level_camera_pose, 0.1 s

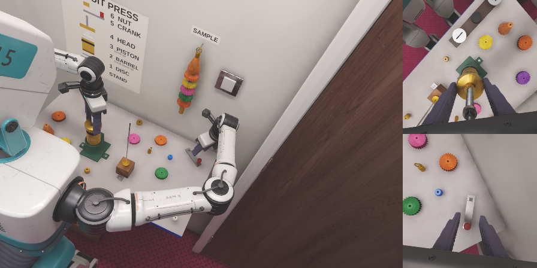R 246 1011 746, -15 97 21, 81 0 58, 42. L -172 918 724, 0 100 0, -52 0 85, 58. Base. Camera 1091, 19 76 62, 97 -24 0
R561753437485597521581500558042 L457729431500600500448500585058 B500500500

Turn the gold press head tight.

L457729431500600500447500585072
